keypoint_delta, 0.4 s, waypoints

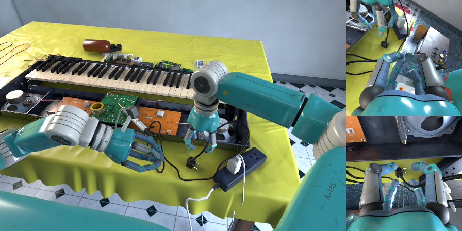R 87 484 432, -1 100 -2, 52 -2 -85, 43, tips 0 -29 123, 28 0 123, 0 28 123, -28 0 123. L -32 436 335, 87 50 -1, 45 -79 -43, 8, tips 0 11 123, 10 0 123, 0 -10 123, -10 0 123. Camera 559, 1 66 75, 100 -2 0

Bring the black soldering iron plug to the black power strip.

R487518478490499506509499493t500495500i506500500m500506499r494500500 L500500500498503502502496498t500501500i499500500m500500500r501500500
